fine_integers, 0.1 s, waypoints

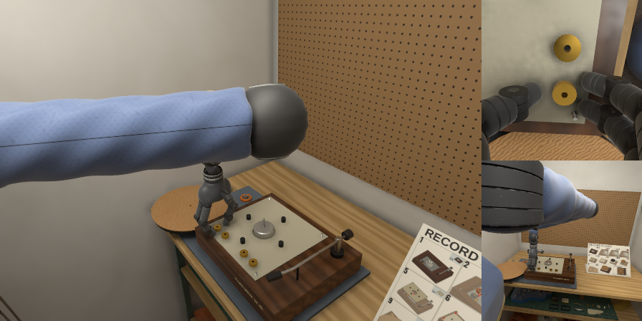R 711 -239 112, 0 1 -100, -96 27 0, 38, tips 0 -31 176, 15 29 178, -15 29 178. Base. Camera 121 -862 796, 67 58 -47, 63 -77 -5
71072,-23893,11238,-18901,25055,88,3781,0,-3141,17641,1517,2907,17825,-1517,2874,17802,0,0,0

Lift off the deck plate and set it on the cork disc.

71091,-23887,11294,-19020,24982,75,7397,0,-4804,17641,1517,4873,17777,-1517,4730,17796,11,6,-2
